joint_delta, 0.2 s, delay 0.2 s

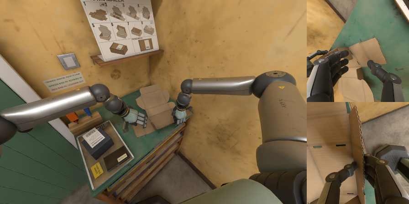R joints 102 51 -118 101 -66 0 -51, 538 -311 875, 8 1 -100, -98 -18 -8, 0, tips 0 -9 144, 23 7 146, 0 7 146, -23 7 146. L joints 88 25 -91 99 -62 2 50, 532 -49 950, 7 -45 -89, 42 82 -38, 46, tips 0 33 145, 23 -31 146, 0 -31 146, -23 -31 147. Torso joints 732. Base. Head -16 41. Camera 136 -24 1467, 72 -21 -66, -28 -96 0

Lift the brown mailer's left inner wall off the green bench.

R498498499497501501499501t500518490i500489495m500489495r500490496 L444571530520533490598501i500500500m500500500r500500500 B500500500
